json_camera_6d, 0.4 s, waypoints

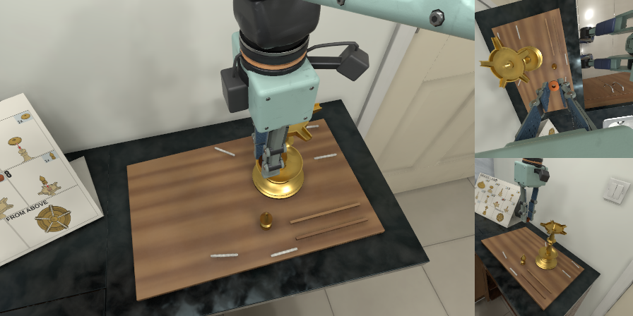R 43 -2 455, 5 55 84, 28 80 -54, 22. Base. Camera 657, -5 -55 -83
{"arm": {"position": [0.043, -0.002, 0.455], "rotation": [0.960, -0.256, 0.114, 0.276, 0.798, -0.536], "gripper": 0.022}, "base": [0.000, 0.000, 0.000]}

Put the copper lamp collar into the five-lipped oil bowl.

{"arm": {"position": [0.075, -0.093, 0.502], "rotation": [0.960, -0.256, 0.112, 0.275, 0.799, -0.534], "gripper": 0.010}, "base": [0.000, 0.000, 0.000]}
